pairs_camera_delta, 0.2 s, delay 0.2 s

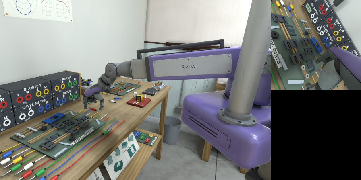R -212 87 871, -3 87 50, -100 -6 4, 36, tips 15 10 122, 15 86 123, 6 36 87, -8 32 78, -18 32 70. Base. Camera 466, 5 -95 -32

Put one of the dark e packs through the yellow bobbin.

position x=-63 y=+32 z=-77 rotation rx=+2.1 ry=+17.0 rz=+5.6 grip=-1 thumb thumb_x=+0 thumb_y=+0 thumb_z=+0 index index_x=+0 index_y=-1 index_z=+0 middle middle_x=+0 middle_y=+0 middle_z=+0 ring ring_x=+0 ring_y=+0 ring_z=-1 little little_x=+0 little_y=+0 little_z=+0 | base forward=+0 left=+0 turn_left=+0.0
